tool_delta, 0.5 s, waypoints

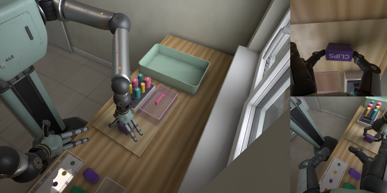R -304 670 358, -2 63 78, 100 -1 3, 52, tips 0 -35 145, 23 103 129, 0 34 146, -23 101 131. L -75 865 514, 0 100 0, -75 0 66, 67, tips 0 45 145, 23 -102 129, 0 -40 146, -23 -98 133. Base. Camera 923, 3 77 64, 100 -4 0

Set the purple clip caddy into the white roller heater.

R500500500500500500501t500499500i500500500m500500500r500502499 L485512473500500499482t500482498i500512510m500529495r500509506 B500500500
